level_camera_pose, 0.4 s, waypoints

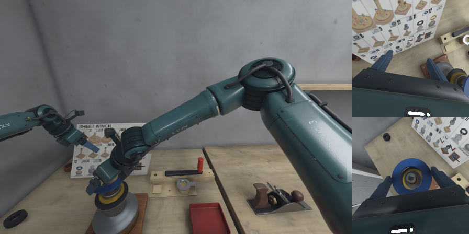R -221 309 296, -60 76 25, 39 0 92, 103. L -390 305 460, 28 86 42, 85 -2 -53, 88. Base. Head -18 19. Camera 541, 0 33 94, 100 0 0
R445577324440576525539500592103 L403576365528586542585498447088 B500500500 E500500

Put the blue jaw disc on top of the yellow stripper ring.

R445584324440576525539500592093 L402576365
